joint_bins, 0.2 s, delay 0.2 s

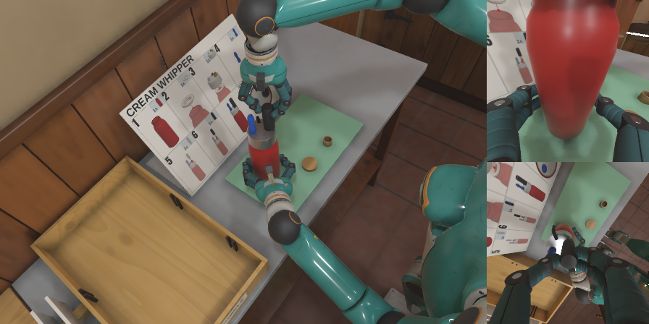R joints 116 26 -80 59 105 -93 -155, 542 22 276, 1 0 -100, -85 -53 -1, 20, tips 0 -19 146, 12 18 147, -12 18 147. L joints 21 -3 -1 103 -141 52 -132, 551 38 66, 72 -61 -33, -65 -76 0, 69, tips 0 43 145, 12 -43 146, -12 -44 146. Torso joints 466. Base. Camera 187 417 892, 42 -35 -84, -77 -63 -12

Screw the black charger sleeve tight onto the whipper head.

128 127 122 126 132 131 181 6 128 129 128 128 127 128 128 127 128 127 128 128 126 129 127 127 109 128 128 128 128 128 128 128 128 128 130 128 128 128
